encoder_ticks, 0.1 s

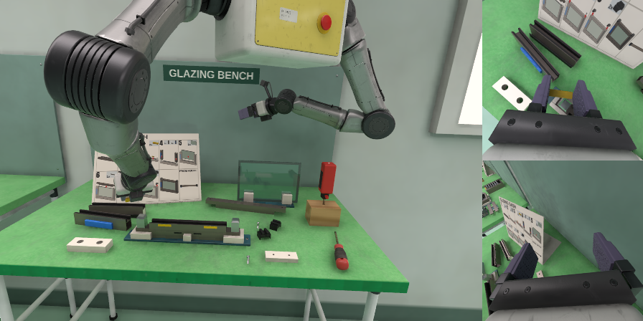R joints -20 31 -33 139 -18 -41 -148, 329 -116 366, 85 40 -34, 42 -91 0, 94. L joints -51 31 -4 111 -44 -17 -105, 190 372 147, 77 4 -64, 5 -100 0, 39. Torso joints 682. Base. Camera -591 440 455, 84 -48 -26, -49 -87 4
1822,2398,1671,3635,1841,1587,365,94,1470,2405,2004,3305,1550,1859,853,39,682,0,0,2048

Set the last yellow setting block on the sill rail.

1822,2398,1671,3635,1841,1587,365,94,1453,2406,1985,3296,1496,1940,831,29,682,0,0,2048
